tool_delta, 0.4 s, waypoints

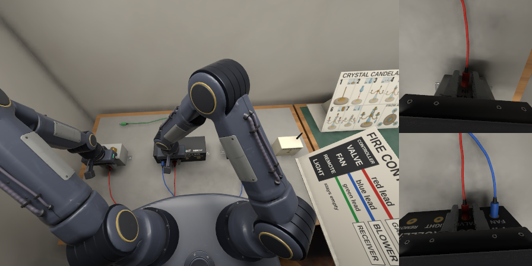R -110 729 298, 0 100 0, -100 0 -7, 27. L -391 728 277, 0 100 0, -100 0 -7, 24. Base. Head -4 58. Camera 1573, 0 85 53, 100 0 0

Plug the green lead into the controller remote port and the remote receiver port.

R510493418499501513500 L513501417500500486503 E501499
